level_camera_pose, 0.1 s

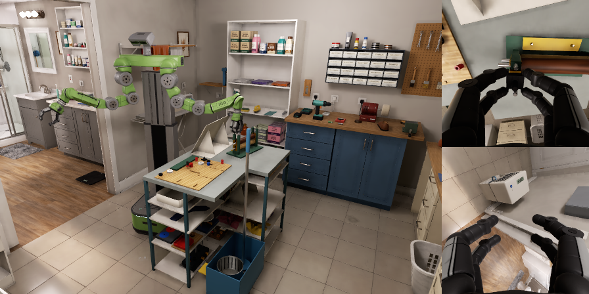R -1232 563 1994, -56 70 -44, -55 -71 -44, 53, tips 19 -34 146, 18 35 146, -18 35 146, -18 -34 146. L 129 690 2187, 0 100 0, 66 0 75, 23, tips 18 19 146, 18 -20 146, -18 -21 146, -18 19 146. Base. Camera 896, 0 35 94, 100 -1 0
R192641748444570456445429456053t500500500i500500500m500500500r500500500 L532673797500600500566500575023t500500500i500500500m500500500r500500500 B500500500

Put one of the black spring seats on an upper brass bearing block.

R192641748444571456445429456053 L532674797500600500566500575009t500486495i500521492m500520492r500481493
